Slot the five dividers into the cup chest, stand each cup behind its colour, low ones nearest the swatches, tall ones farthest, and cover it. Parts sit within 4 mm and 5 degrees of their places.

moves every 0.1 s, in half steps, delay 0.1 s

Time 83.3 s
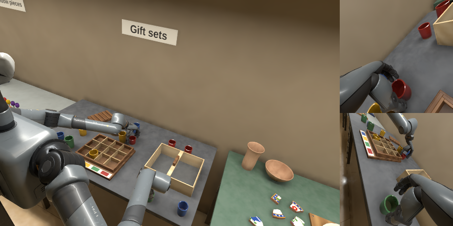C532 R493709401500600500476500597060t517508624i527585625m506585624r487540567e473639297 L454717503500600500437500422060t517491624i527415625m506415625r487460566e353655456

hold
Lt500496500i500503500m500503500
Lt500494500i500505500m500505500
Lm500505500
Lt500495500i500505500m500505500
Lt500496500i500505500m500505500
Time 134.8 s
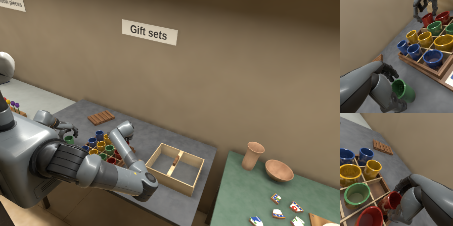C532 R448704477500600500493500600042t517516623i526576625m506574624r487542558e487661370 L359710480500600500438499422061t516492624i527415624m506415625r487460566e264630432

R501500498r500500499
hold
Rt501506500i500496500 Lt501497500i500503500m500503500
Rt500502500i500499500m500499500 Lt501492500i499506500m500505500
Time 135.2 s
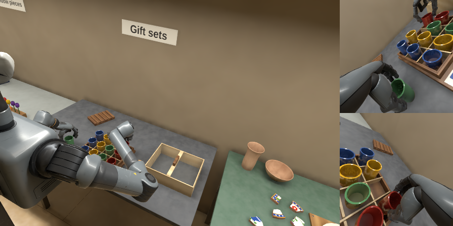C532 R448704477500600500493500600042t517516623i526576625m506574624r487542557e487661370 L359710480500600500438500422060t516492624i527415624m506416625r487460566e264630432

Rt500499500i500501500m500501500r500500501 L499502502t500490500m500505500
Rt500499500i500501500m500502500 Lt500496500i500505500m500505500
Rt500498500i500502500m500502500 Lt500502500i500505500m500505500
Rt500498500i500502500m500503500 Lt501493499m500505499r500500499
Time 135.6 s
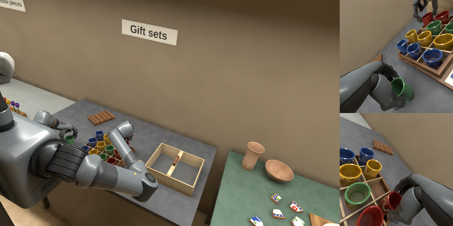C532 R448704477500600500493500600047t517514623i526578625m506576624r487542558e487661370 L359710480500600500438500422047t517486624i526423624m506423625r487460566e264630432

R500498500t500495500i501506500m500507500r500500501 Lt502478496i499510499m500510497r500500497
R500482500t500494500i501507500m500508500r500499504 Lt503465490i499516497m500514495
R502460501t500496500r500498506e512480506 Lt502471492m500513496r500500497
R511434497r500499505 Lt502476494i499515497m500512497r500500497
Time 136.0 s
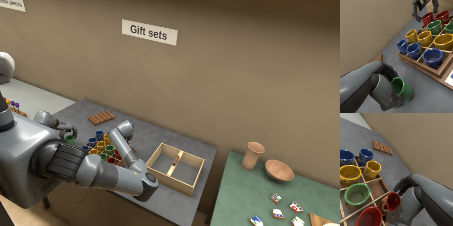C532 R448700477500600500493500600059t517509623i527584625m506584624r487541562e488659371 L359710480500600500438500422040t517480623i526423625m506425624r487460563e264630432

R528420490500496500500r500499504 L501496498t502482496i499512498m500509498
R563438474500476500500 L501480498t502488498i499509499m500506499r500500497
R599466461501454503500r500500502 L503458499t501495500i500505500m500503500
R618486456501448503500 L504428500t501496500i500504500m500502500r500499497
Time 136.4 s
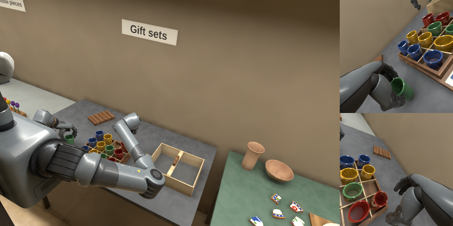C532 R461687472500600500476500597060t516508623i527585625m506585624r487540566e496647363 L359706480500600500438500422042t517482623i526423625m506425624r487460560e264627432

R623494454501450503500 L514408503t500496500m500501500
R623500454501452503500 L547408518500502500500t500496500i500503500r500499500
R620500456501452503500 L584420528501506498500r500500502
R619502458501452503500 L615444522500510500500t501497500i500502500r500500503
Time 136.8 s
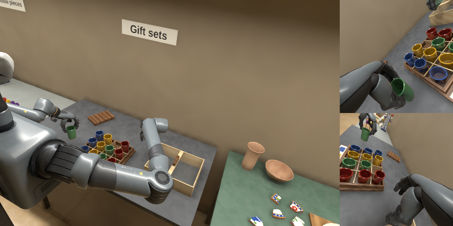C532 R487686462499600501442498582060t516508623i527585625m506585624r487540567e500637355 L369687483500600500436501423043t516484624i526423625m506425624r487459559e267624439

R620502456502452501500 L629468508499512502500m500501500r500500503e590590587
R621502455502452501500 L629478491500512500500t501498499m500499500r500500503e601570580
R619502454499452502500 L623476481500510500500r500501502e603554567
R605506458499454502500 L618476481501510498500r500501502e607538558
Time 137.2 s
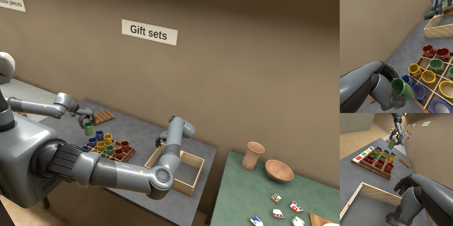C532 R516686451497600503415496553060t516508623i527585625m506585624r487540567e500637360 L399680482500600499429499430044t517484623i526423625m506424624r487459563e288640456

R586512466500460500500 L617476487501512498500t500494499i500504499m500502499
R552522478498474499500 L618478494501512498500t500490499i500506499m500505499r500499498
R524526488 L615484499500512500500t501488499i499507499m500506499r500500497
R509518496 L598506499500510500500t501488499m500505499r500500497
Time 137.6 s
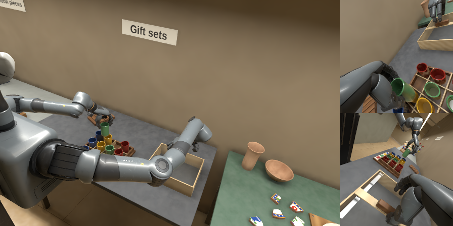C532 R526690447496600502408495539060t516508623i527585625m506585624r487540567e498637371 L425677481499600500423499436042t517483623i526424625m506426624r487459561e313643465

R501506498 L575532499501506498500t501489499m500504499r500500497
L540560501t501491499i500505499m500503499
R498500499 L512574502t501494499i500504499m500502499r500499498
L498566504501500498500t501495500i500503500m500501500r500499499e494522490
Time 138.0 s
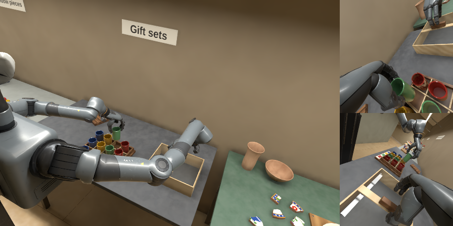C532 R526691447496600502408496539060t516508623i527585625m506585624r487540567e498637371 L433688481499600500422499438042t517483624i526424625m506425624r487459559e323649465

L496544503t501496500r500499500
L499522502t500494499i500505499r500500501
hold
Lt500495500i500503500
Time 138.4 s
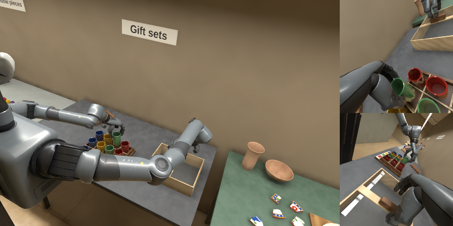C532 R526691447496600502408496539060t516508623i527585625m506585624r487540567e498637371 L433694481500600500422500438043t517483624i526424624m506425624r487458559e323650464

Lt501494500i500504500r500500501
Lt501492499i500505499m500503499r500500499
Lt501493499
R499504502t500506500i500495500m500495500 L498508499t501495500i500503500m500501500
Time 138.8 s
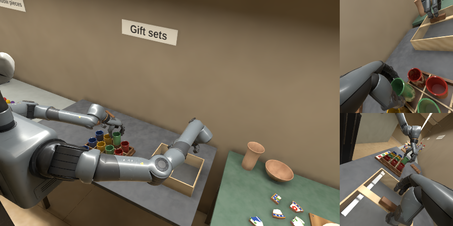C532 R526691447496600502408496539060t516508623i527585625m506585624r487540567e498637371 L433694481500600500422500438042t517483624i526424624m506425624r487458559e322650464

R499514506500502500500t500512500i499489500m500489500 L496524495t501495499i500503500r500500501
R498524508t500512500i499489500m500488500 L496538495t501494499i500505500m500502500
R499528506t501504500i500498500m500498500 L498544499i500504499
R499528502t501516497i499493498m500494498r500500498 L500540500t500495499
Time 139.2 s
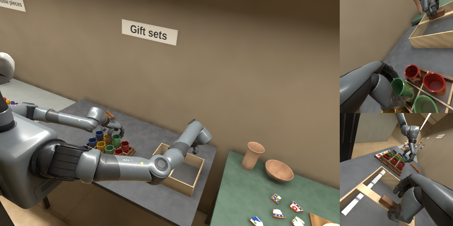C532 R526696448496600501409496540039t517519623i526575625m506575624r487540567e497639374 L432703480500600500422500438043t517483624i526424625m506425624r487458559e322653462

R501526498t500502500i500497500m500498500r500500501 L498530499m500501500
R499518497t500507499i499494499m500495499r500500499 L498514499t500494500i500505500m500502500
R498508499t501516496i499489498m500490498r500500498 L500504500t501491499i500506499m500503499r500500499
Rt500496501i500501500m500501501r500500501 Lt501490499r500499498
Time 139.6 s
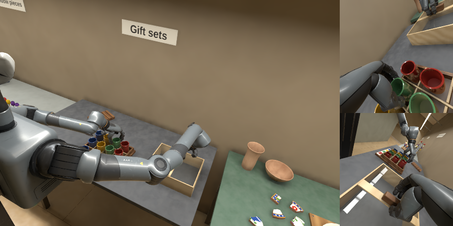C532 R526699448496600502409496540017t517532622i525565623m506566622r487540565e496641374 L432706480500600500422500438042t517483624i526424624m506426624r487458559e322655461

Rr500500501 Lt501491499i500505499
Rt500487503 Lt501492499i500504500m500502500
Rt500495501
Rt500504500i500498500m500497500 Lt500494500i500504500m500501500
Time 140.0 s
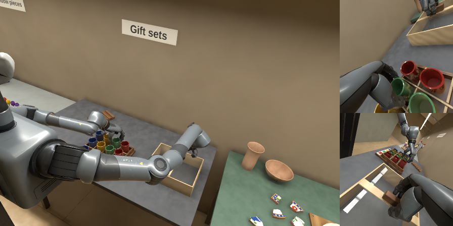C532 R526699448496600502409496540035t517521624i526572624m506572625r487540566e496641374 L432706480500600500422500438042t517483623i526423625m506425625r486457558e322655461

Rt500512499i499492500m500491500 Lt500498500i500502500
R500502500t500514499i499489500m500488500 Lt500501500i500500499m500500499
Rt500508500i499489500m500489500 Lt500501500i500499500m500499500
Ri500496500m500495500 Lt500502500i500498500m500498500
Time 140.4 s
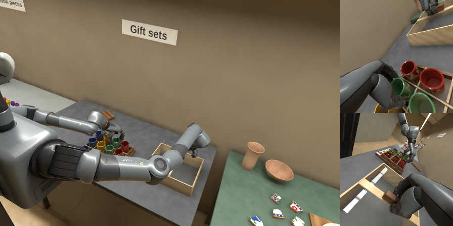C532 R526699448496600502409496540013t517532624i525561625m506561625r487540566e496641374 L432706480500600500422500438045t517485624i526422624m506425624r486457558e322655461

Rt500500499i500501500m500499499 Lt500502500i500497500m500497500
Rt501515495i500495498m500494497r500500499 L500498500t500505500i501495500m500493500r500501501
Rt503527489i499488496m500488494r500500497 L500482500t500506500i501494500m500492500r500501505
Rt505534484i499483493m500483491 L500458500r500502506
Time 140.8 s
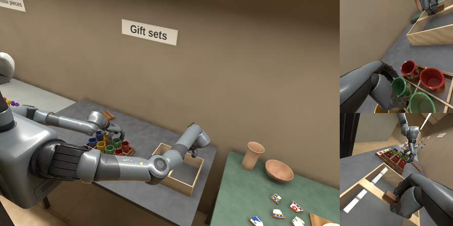C532 R526700448496600501409496540010t517534623i525561624m506561625r487540564e496641374 L432703480500600500422500438057t517490624i527417625m506417624r487458561e322655461

Rt505533484i499483493m500482491r500500497 L497428501r500501506
Rt505533484i499482493m500482491r500500497 L487408504r500501504e490458520
L452416518500496500500r500500503e456454515
Rr500500497 L416438535500492500500
